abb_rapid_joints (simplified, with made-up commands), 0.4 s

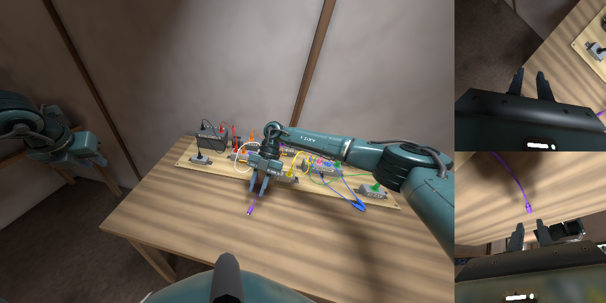R joints 81 28 -93 72 -60 92 -109, 444 -101 78, -53 29 -80, -48 -88 0, 26. L joints 129 81 -120 122 -101 79 -124, 438 378 210, 42 10 -90, 26 -97 1, 26. Torso joints 385. Base. Head 0 38. Camera 116 0 505, 79 0 -62, 0 -100 0
T_ROB_R: MoveAbsJ [81.0,27.8,-93.0,72.1,-60.2,92.2,-109.0], v10, fine, tool0;
T_ROB_R: g_MoveTo 26.5;
T_ROB_L: MoveAbsJ [128.8,80.7,-120.2,121.6,-101.3,78.9,-123.8], v10, fine, tool0;
T_ROB_L: g_MoveTo 26.5;
Set_torso [384.9];
Set_base [0.0,0.0,0.0];
Set_head [-0.1,38.0];

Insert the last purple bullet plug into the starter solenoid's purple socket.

T_ROB_R: MoveAbsJ [75.2,26.8,-92.2,68.3,-57.0,91.2,-110.8], v100, fine, tool0;
